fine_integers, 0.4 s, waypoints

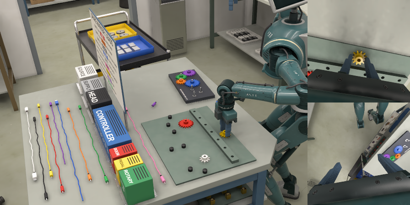R 355 -218 351, 0 0 -100, 0 100 0, 110. L 225 492 29, 0 0 -100, -65 76 -1, 36. Base. Camera -63 1774 986, 37 -77 -52, -92 -38 -8
35488,-21816,35139,2,31414,7,11000,22493,49195,2921,-10848,29447,-75,3597,0,0,0

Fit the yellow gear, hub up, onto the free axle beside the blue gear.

35493,-21817,35137,2,31415,5,11000,22481,49208,2514,-10822,29448,-94,0,-19,-20,2
